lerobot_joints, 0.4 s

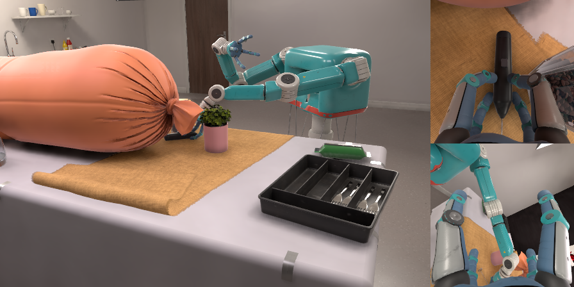R joints 54 32 -6 104 124 -77 42, 389 -85 323, -28 96 -7, 92 29 25, 126, tips 0 -73 123, 72 0 123, 0 72 123, -72 0 123. L joints 81 12 -46 24 -128 52 -19, 755 110 26, 60 -15 -78, 52 -67 53, 34, tips 0 20 123, 20 0 123, 0 -28 122, -27 0 123. Torso joints 426. Camera 1125 1551 516, -30 -89 -34, -94 33 -3
{"right_j1.pos": 53.7, "right_j2.pos": 32.3, "right_j3.pos": -6.1, "right_j4.pos": 104.1, "right_j5.pos": 123.8, "right_j6.pos": -76.8, "right_j7.pos": 42.4, "right_grip.pos": 100, "right_thumb_x.pos": 0.0, "right_thumb_y.pos": -72.5, "right_thumb_z.pos": 123.2, "right_index_x.pos": 72.4, "right_index_y.pos": 0.0, "right_index_z.pos": 123.3, "right_middle_x.pos": 0.0, "right_middle_y.pos": 72.4, "right_middle_z.pos": 123.3, "right_ring_x.pos": -72.4, "right_ring_y.pos": 0.0, "right_ring_z.pos": 123.3, "left_j1.pos": 81.0, "left_j2.pos": 11.5, "left_j3.pos": -45.6, "left_j4.pos": 24.2, "left_j5.pos": -128.3, "left_j6.pos": 52.3, "left_j7.pos": -18.9, "left_grip.pos": 27, "left_thumb_x.pos": 0.0, "left_thumb_y.pos": 19.6, "left_thumb_z.pos": 122.5, "left_index_x.pos": 19.8, "left_index_y.pos": 0.0, "left_index_z.pos": 123.1, "left_middle_x.pos": 0.0, "left_middle_y.pos": -27.5, "left_middle_z.pos": 122.0, "left_ring_x.pos": -27.2, "left_ring_y.pos": 0.0, "left_ring_z.pos": 122.7, "t1.pos": 425.9}

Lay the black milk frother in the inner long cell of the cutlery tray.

{"right_j1.pos": 53.7, "right_j2.pos": 32.3, "right_j3.pos": -6.1, "right_j4.pos": 104.1, "right_j5.pos": 123.8, "right_j6.pos": -76.8, "right_j7.pos": 42.5, "right_grip.pos": 100, "right_thumb_x.pos": 0.0, "right_thumb_y.pos": -72.5, "right_thumb_z.pos": 123.2, "right_index_x.pos": 72.3, "right_index_y.pos": 0.0, "right_index_z.pos": 123.3, "right_middle_x.pos": 0.0, "right_middle_y.pos": 72.3, "right_middle_z.pos": 123.3, "right_ring_x.pos": -72.3, "right_ring_y.pos": 0.0, "right_ring_z.pos": 123.3, "left_j1.pos": 70.6, "left_j2.pos": 24.8, "left_j3.pos": -46.5, "left_j4.pos": 56.0, "left_j5.pos": -128.1, "left_j6.pos": 60.7, "left_j7.pos": -14.9, "left_grip.pos": 13, "left_thumb_x.pos": 0.0, "left_thumb_y.pos": 10.8, "left_thumb_z.pos": 119.2, "left_index_x.pos": 6.2, "left_index_y.pos": 0.0, "left_index_z.pos": 116.8, "left_middle_x.pos": 0.0, "left_middle_y.pos": -16.4, "left_middle_z.pos": 118.9, "left_ring_x.pos": -13.2, "left_ring_y.pos": 0.0, "left_ring_z.pos": 117.8, "t1.pos": 425.8}
